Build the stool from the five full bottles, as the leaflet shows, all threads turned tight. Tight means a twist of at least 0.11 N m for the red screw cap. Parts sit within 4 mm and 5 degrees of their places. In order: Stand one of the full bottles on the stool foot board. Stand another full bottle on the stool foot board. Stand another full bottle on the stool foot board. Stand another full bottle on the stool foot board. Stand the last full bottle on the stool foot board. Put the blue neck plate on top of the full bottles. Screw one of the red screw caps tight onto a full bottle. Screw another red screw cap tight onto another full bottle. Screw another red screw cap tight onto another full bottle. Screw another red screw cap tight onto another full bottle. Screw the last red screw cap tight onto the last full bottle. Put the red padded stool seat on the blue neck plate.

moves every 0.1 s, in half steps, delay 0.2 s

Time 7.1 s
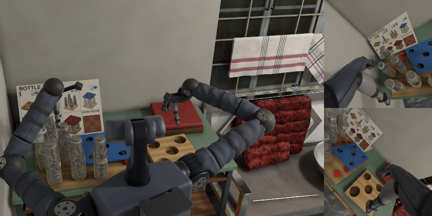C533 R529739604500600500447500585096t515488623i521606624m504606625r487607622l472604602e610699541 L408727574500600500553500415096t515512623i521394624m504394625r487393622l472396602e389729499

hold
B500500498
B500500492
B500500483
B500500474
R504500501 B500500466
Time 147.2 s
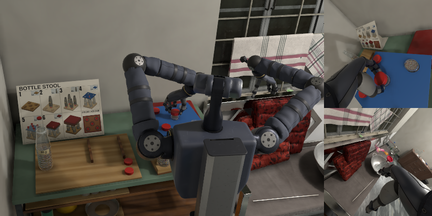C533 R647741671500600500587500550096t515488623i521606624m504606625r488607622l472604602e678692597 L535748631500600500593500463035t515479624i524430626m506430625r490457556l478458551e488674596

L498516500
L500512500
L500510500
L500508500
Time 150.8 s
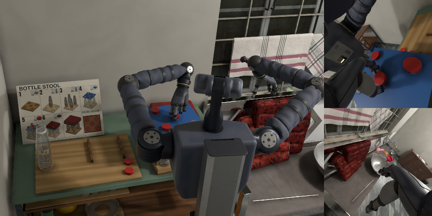C533 R647741671500600500587500550096t515488623i521606624m504606625r488607622l472604602e678692597 L536754631500600500544500590034t515479624i523430625m506430624r490457556l478458551e486700612

L500512502500534500500e513486498
hold
hold
hold
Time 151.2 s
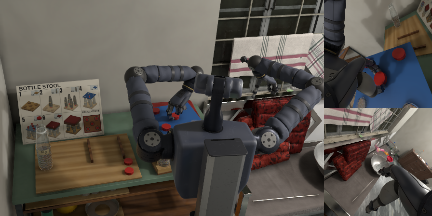C533 R647741671500600500587500550096t515488623i521606624m504606625r488607622l472604602e678691597 L535754631500600501573500568034t515479624i523430625m506430624r490457556l478458551e489695611

L500508500t500479495i499511498m500508498
L500502500t500492498i500504499m500503499
L500500500498498500500t500501500i500499500m500499500e503494496
L500496500500494500500t500502500i499498500m500498500e503490496
L500496500500478500500t500503500i499497500m500497500e496496497
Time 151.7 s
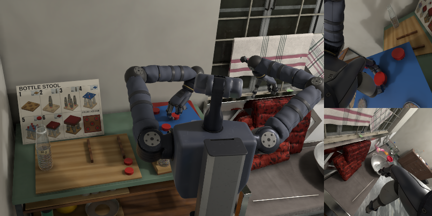C533 R647742671500600500587500550096t515488623i521606624m504606625r488607622l472604602e678692597 L536754631500600500573500568036t514480624i524430625m506430625r490457556l478458551e489695610

L498498500500458500500t500503500i500496500m500496500
L498500502500430500500t501507500i500491500m500492500r500501502l500500502e481502494
L500500502500406500500t501505500r500502506l501502505
L500498500500396498500i500495500m500495500r500502504l500501503e452500483
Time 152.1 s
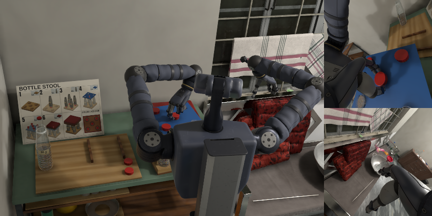C533 R647741671500600500587500550096t515488623i521606624m504606625r488607622l472604602e678692597 L536754631500600500555500583044t514484624i523425625m506425625r490457556l478458551e487695610

L498500500500396498500r500503504l501502505
L498500500500396500500r500502504e426514474
L500500500500396500500l501501504e409544473
L500500500500396498500t500499500l500500502e403558466
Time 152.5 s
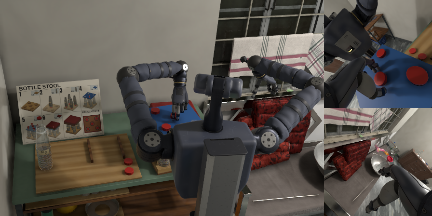C533 R647741671500600500587500550096t515488623i521606624m504606625r488607622l472604602e678691597 L536754631499600500481500598055t515488624i523419625m506419625r490460562l478460556e475696606

L498500502500394498500r500499502
L498498500502394498500m500500501
L500498498502396498500e436476429
L500498498502396498500
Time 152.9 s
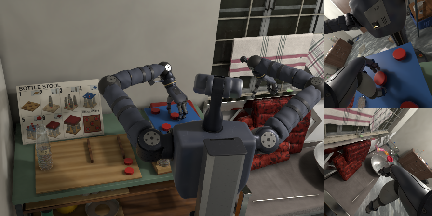C533 R647742671500600499587500550096t515488623i521606624m504606625r488607622l472604602e678692597 L535754632499600499416500554054t515488624i523419625m506419625r490460565l478461559e456702596

L500498500502396500500e470446429
L500500500500404498500
L500500500502412498500e517414442
L500498498502418500500
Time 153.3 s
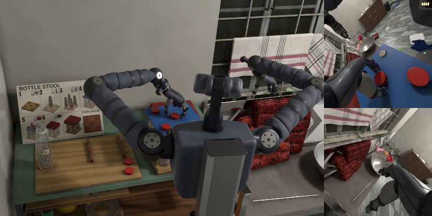C533 R647741671500600500587500550096t515488623i521606624m504606625r488607622l472604602e678692597 L535754632499600499402499479054t515488624i523419625m506419626r490460566l478461559e449692581

L502498498502422500500e585374447
L502500498500426500500
L500498500500432502500e635388450
L498498500500438502500e612424464
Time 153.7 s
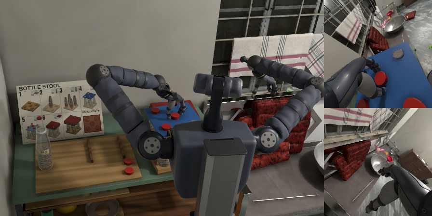C533 R647741671501600500587500550096t515488623i521606624m504606625r488607622l472604602e678691597 L535754632500600500432500427054t515488624i523419625m506419626r490460566l478461559e465666570

L498500500500440500500e575460481
L496502499500438500500e545482500
L498502500500422500500e530498524
L500500502502404500500e526510548
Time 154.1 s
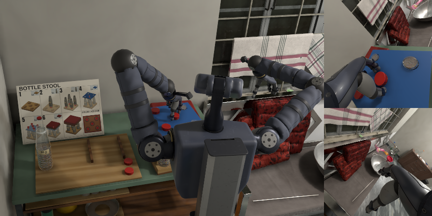C533 R647742671500600500587500550096t515488623i521606624m504606625r488607622l472604602e678692597 L535754631500600499473499404054t515488624i523419625m506419626r490460566l478461559e483655565

L502498502502396500500e526522568
L502500500500394500500e525536582
L500502498498394500500e524548592
L500502498498394500500e519562595
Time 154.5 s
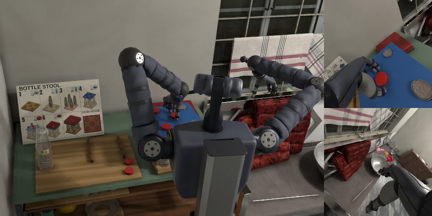C533 R647741671500600500587500550096t515488623i521606624m504606625r488607622l472604602e678692597 L535753632500600501543501410054t515488624i523419625m506419626r490460566l478461559e489660578

L500502498498394500500e530552577
L501504496498398500500
L503502496498418500500
L503500496498442500500
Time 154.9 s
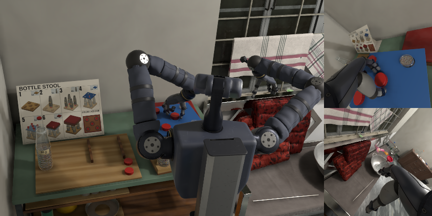C533 R647742671501600500587500550096t515488623i521606624m504606625r488607622l472604602e678692597 L535753632500600501595500468054t515488624i523419625m506419626r490460566l478461559e496670593

L498500498498468500500
hold
hold
hold
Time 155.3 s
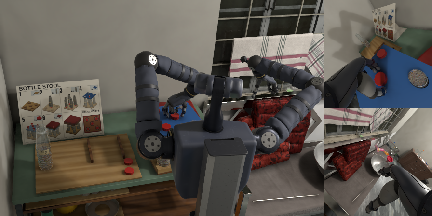C533 R647742671500600500587500550096t515488623i521606624m504606625r488607622l472604602e678692597 L535754631500600500600500504054t515488624i523419625m506419626r490460566l478461559e500671596

L502498500t500496500i500504500m500505500
Lt500495500i500505500
Lt500495500i500505500m500506500
L500500500t500496500i500505500m500506500
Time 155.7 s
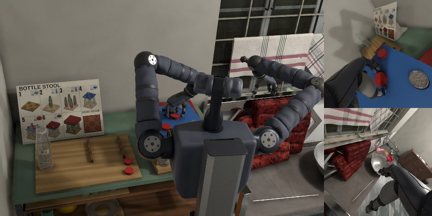C533 R647741671500600500587500550096t515488623i521606624m504606625r488607622l472604602e678692597 L535753631500600500600500504050t515486624i523421625m506422626r490460566l478461559e500671596

Lt500496500i500505500m500506500
Lt500501500i500505500m500506500
L500502500i500505500m500501500
L500502500500502500500i500505500
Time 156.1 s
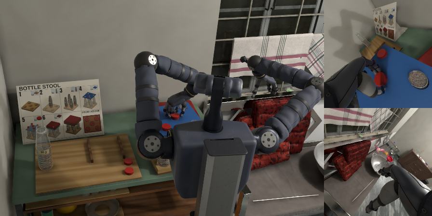C533 R647741671500600500587500550096t515488623i521606624m504606625r488607622l472604602e678692597 L535753631500600500600500504039t515482624i523427625m506428626r490460566l478461559e500671596

L500504500500520500500t501487498i500505498m500507497r500500499
L500506500500544500500t501476495i499510497m500512496r500500497l501500497
L500508500500570500500t501478496
L500508500500590500500t501477494i499511497m500511496r500500497e451492479
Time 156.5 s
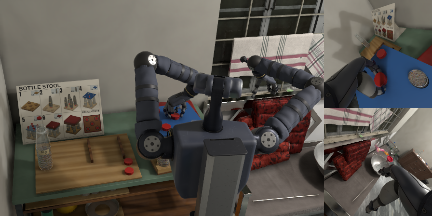C533 R647742671500600500587500550096t515488623i521606624m504606625r488607622l472604602e678692597 L535754631500600500600500493036t516481624i524430625m506431625r490460565l479461559e498671595

L500508500500598500500t501474493i499513497m500513495r500500497l501500498e435496476
L498510500498600500500t502471492i498514497m500515495l500500498e421506475
L500510500498600500500t502468490i498516496m500516494r500500497l500500498e409516475
L500510500500600500500l500500498e401530473
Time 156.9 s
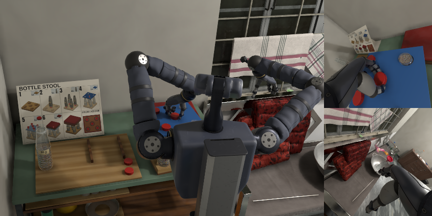C533 R647741671500600500587500550096t515488623i521606624m504606625r488607622l472604602e678692597 L535755632500600500574500433034t516480624i524431625m506431625r490460561l479461556e484670590

L500510500500600500500r500499497l500499498e396542470
L498510500498600500500l500499498e396552468
L498510500498598500500e406558470
L500510500498592500500e421560475
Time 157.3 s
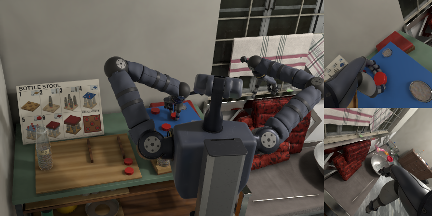C533 R647741671500600500587500550096t515488623i521606624m504606625r488607622l472604602e678692597 L536755632500600500508500400034t516480624i524431625m506431625r490460558l479460553e463678584

L498512500498586498500r499499499l500499499e439558480
L498512500498578498500e451556489
L498512500500576500500e460572507
L500514500500578500500r500498499e463600524
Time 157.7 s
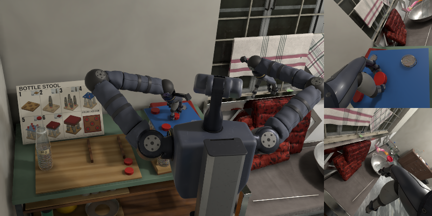C533 R647741671500600500587500550096t515488623i521606624m504606625r488607622l472604602e678691597 L536755632500600500443500418034t516479624i525431625m506431625r490459557l478459552e449690580

L498516500498578500500e475614536
L496516499496584499500e496608546
L498518500496594501500e515580552
L498520500498600502500
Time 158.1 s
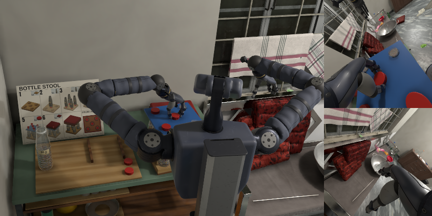C533 R647741671500600500587500550096t515488623i521606624m504606625r488607622l472604602e678692597 L536755632500600501407500463034t516479624i525431625m506431625r490457556l478459551e444711586

L498522500498602500500
L498522500496602501500e557532564
L498524500498602502500e568518563
L498524500498602502500e571512558
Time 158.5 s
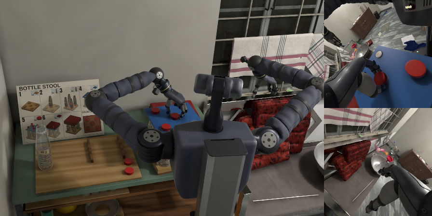C533 R647741671500600500587500550096t515488623i521606624m504606625r488607622l472604602e678692597 L536755631501600501406500535034t517480624i524431625m506431624r490457556l478459551e453719599

L496524501497602504500e574504552
L496524501497602504500e578500549
L496524501500602502500e572482538
L496524501500602502500e569446523
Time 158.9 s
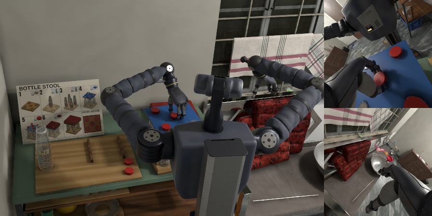C533 R647741671500600500587500550096t515488623i521606624m504606625r488607622l472604602e678692597 L536755631501600501456500590034t517480624i524431625m506432624r490457556l478459551e469718610

L495524503500602502500e567424510
L495524505500602502500e565424502
L493524505500602502500e553446500
L493524505500588502500t495467490i499514496e535468498
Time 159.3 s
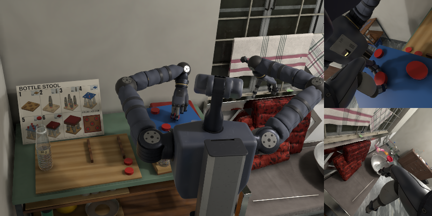C533 R647741670500600500587500550096t515488623i521606624m504606625r488607622l472604602e678692597 L536755631501600501530499595033t522480624i523431625m506433624r490457556l478459551e484703612

L493524505498570502500e522484500
L497524507498544502500e514494501
L497524507498520500500
hold
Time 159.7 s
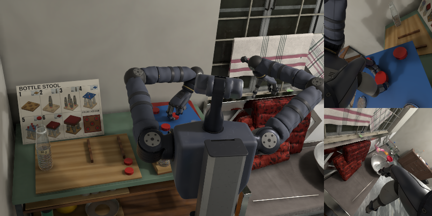C533 R647741670500600500587500550096t515488623i521606624m504606625r488607622l472604602e678692597 L536755630500600501577499563032t529479624i523430624m505435624r490457556l478459551e489696611

hold
L497522506t494470491i499515497m500511496
L499514506t495485497i500507499m500506498
L499506506t500501500i500499500m501500500e504492499
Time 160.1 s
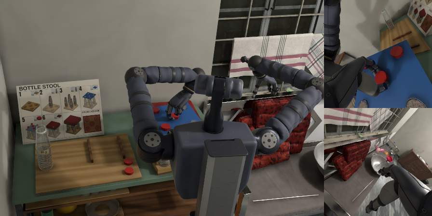C533 R647741670500600500587500550096t515488623i521606624m504606625r488607622l472604602e678692597 L536755630500600501580499560032t529479624i523430624m505435624r490457556l478459551e489696611

L497500506t500502500i500499500m500498500e505484495
L496494501500500500500t500503500i500498500m500497500e503486494
L489476492500492500500t499503500i500497500m500496500e492478486
L473464481500482500500t495508500i500491500m500488500r500502502l500501501e476466475
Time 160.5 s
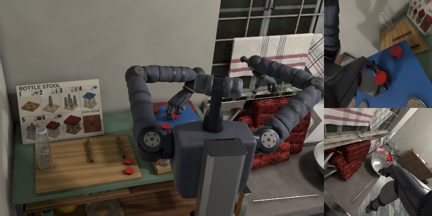C533 R647742671500600500587500550096t515488623i521606624m504606625r488607622l472604602e678692597 L535755631500600500580500560036t530481624i522428625m505433624r490457556l478459551e489694610

L443470459500462500500t491513501i501484501m501480501r500501504l501503503e438472462
L416486438500444500500t490511501i501488501m501484501r500503505l501502505e404484450
L403510431498436500500t492506500r500501506l500501503e389500441
L407534434498434500500t495502500l500500502e388514436
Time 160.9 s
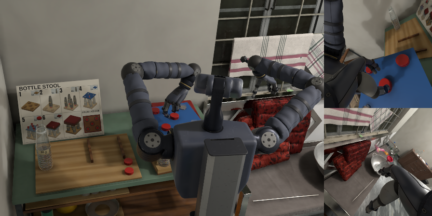C533 R647742671500600500587500550096t515488623i521606624m504606625r488607622l472604602e678692597 L527749625500600501566500575061t523491624i523415626m506416625r490459559l478461553e477688602

L416560440498434500500t497500500r500499503l501501502e396530438
L427576444498434500500t498500500r500500502l501500502e404542437
L434590449498436500500r500500502e414552439
L431626453490436500500t504492501l500500502e416584446
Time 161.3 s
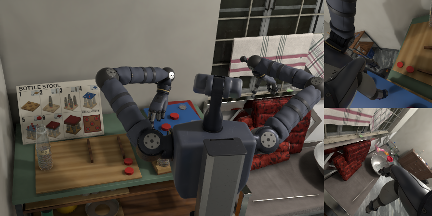C533 R647741671500600500587500550096t515488623i521606624m504606625r488607622l472604602e678691597 L507756611501600502522498598073t513500624i523412626m506412625r490459564l479462557e453692587

L497502516496504499500t509488502i500495500m500496500r500500501
Lt508486502l500500501
Lt507491501
Lt506493501
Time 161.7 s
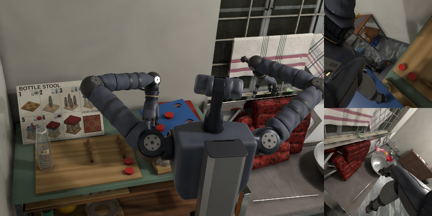C533 R647742671500600500587500550096t515488623i521606624m504606625r488607622l472604602e678692597 L503757609503599512507488599075t514499624i523409626m506410625r490460566l479462559e448693581

Lt506494501m500499500
hold
Lt504493501
hold
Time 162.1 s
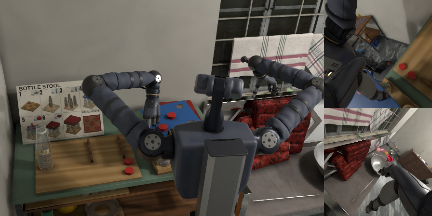C533 R647741670500600500587500550096t515488623i521606624m504606625r488607622l472604602e678691597 L504757609502600509507491599078t515500624i523407626m506408625r490460566l479461559e448693582

L500506500t502492500i500502499m500503500
L498486500t500495500i500504500m500504500
L493462497t500498500i500499500m500501500e503482493
L471452480t499493500i500504500m500504500r500500499e486484467
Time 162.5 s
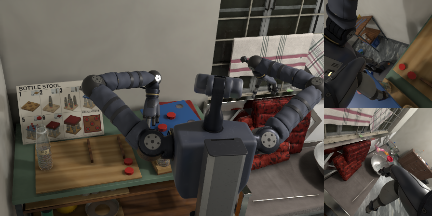C533 R647741671500600500587500550096t515488623i521606624m504606625r488607622l472604602e678692597 L504757609502600508507492599073t515497624i523409625m506409625r490460566l479461559e449693582

L448460460t499500500i500502500m500501500r500500501e464500442
L444512453e455526445
L450570460500494502500e458546464
L462602473496476501500e462556475
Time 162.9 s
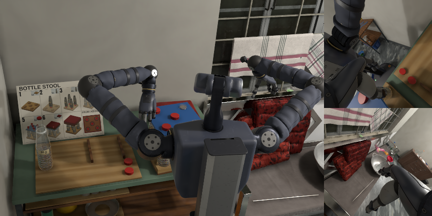C533 R647742671500600500587500550096t515488623i521606624m504606625r488607622l472604602e678691597 L496749603502600507507492599066t515493624i523412625m506412625r490460566l479461559e442693572

L475608481494456501500r500500499
L481610482493448503500e466574477
L481610482494446501500e467586471
L481610484494446499500e472582466
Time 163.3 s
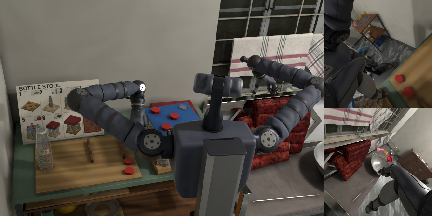C533 R647742671500600500587500550096t515488623i521606624m504606625r488607622l472604602e678691597 L488771597500600504484496599068t515495624i523412625m506412625r490460566l479461559e434707567

L482608487496448499500e477572461
L488590490496456499500
L495566495498468500500
L498534498500484500500
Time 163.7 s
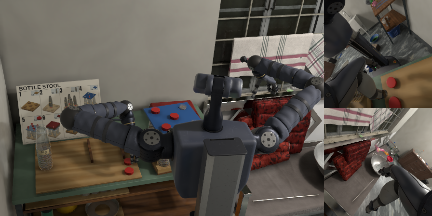C533 R647741671500600500587500550096t515488623i521606624m504606625r488607622l472604602e678692597 L484795594499600499447500585068t515495624i523412625m506412625r490460566l479461559e429723560

L500510500
hold
R500500500 L500500500500500500500
L500502500t500496500i500503500m500503500
